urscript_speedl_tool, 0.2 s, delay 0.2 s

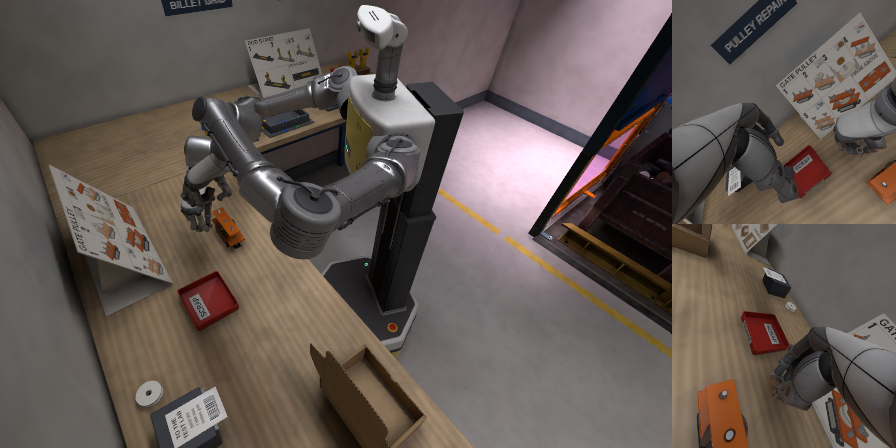R -375 806 762, 1 100 0, -18 1 -98, 10, tips 16 37 134, 25 64 135, 7 62 134, -11 46 60. L -297 620 665, 0 100 0, 86 0 51, 22, tips 15 -24 122, 17 -77 124, 7 -47 80, -11 -43 72. Base. Camera 938, 3 72 70, 100 -4 0

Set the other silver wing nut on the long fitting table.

speedl(in_tool([-0.035, 0.040, 0.145, -0.02, -0.03, 0.57]), a=5) # right
rq_move(255) # right
set_thumb([0.000, 0.000, 0.000]) # right
set_index([0.000, 0.000, 0.000]) # right
set_middle([0.000, 0.000, 0.000]) # right
set_ring([0.000, 0.000, 0.000]) # right
speedl(in_tool([-0.001, -0.001, 0.001, 0.00, 0.00, 0.00]), a=5) # left
rq_move(201) # left
set_thumb([0.000, 0.000, 0.000]) # left
set_index([0.000, 0.000, 0.000]) # left
set_middle([0.000, 0.000, 0.000]) # left
set_ring([0.000, 0.000, 0.000]) # left
set_base([0.000, 0.000, 0.00])
